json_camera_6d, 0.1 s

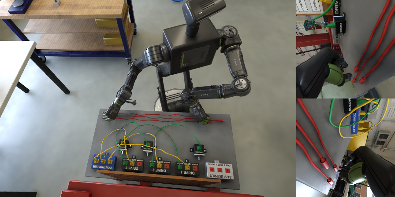R -280 120 1202, -72 27 64, -8 89 -46, 11, tips 15 28 125, 15 65 125, 6 44 75, -10 40 66, -21 39 59. L 375 134 1136, 81 32 49, 7 -89 46, 11, tips 15 -29 124, 15 -65 125, 7 -44 74, -10 -40 66, -21 -39 59. Base. Camera 1137, -8 -47 -88
{"right": {"position": [-0.280, 0.120, 1.202], "rotation": [0.692, 0.379, 0.614, -0.081, 0.887, -0.455], "gripper": 0.011, "thumb": [0.015, 0.028, 0.125], "index": [0.015, 0.065, 0.125], "middle": [0.006, 0.044, 0.075], "ring": [-0.010, 0.040, 0.066], "little": [-0.021, 0.039, 0.059]}, "left": {"position": [0.375, 0.134, 1.136], "rotation": [-0.576, 0.340, 0.743, 0.069, -0.886, 0.459], "gripper": 0.011, "thumb": [0.015, -0.029, 0.124], "index": [0.015, -0.065, 0.125], "middle": [0.007, -0.044, 0.074], "ring": [-0.010, -0.040, 0.066], "little": [-0.021, -0.039, 0.059]}, "base": [0.000, 0.000, 0.000]}

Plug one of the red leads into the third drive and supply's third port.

{"right": {"position": [-0.282, 0.121, 1.206], "rotation": [0.697, 0.367, 0.616, -0.072, 0.891, -0.449], "gripper": 0.011, "thumb": [0.015, 0.029, 0.124], "index": [0.015, 0.065, 0.125], "middle": [0.006, 0.044, 0.075], "ring": [-0.010, 0.041, 0.066], "little": [-0.021, 0.039, 0.059]}, "left": {"position": [0.377, 0.137, 1.139], "rotation": [-0.579, 0.319, 0.750, 0.094, -0.888, 0.451], "gripper": 0.011, "thumb": [0.015, -0.029, 0.124], "index": [0.015, -0.065, 0.125], "middle": [0.007, -0.044, 0.074], "ring": [-0.010, -0.040, 0.065], "little": [-0.021, -0.039, 0.059]}, "base": [0.000, 0.000, 0.000]}
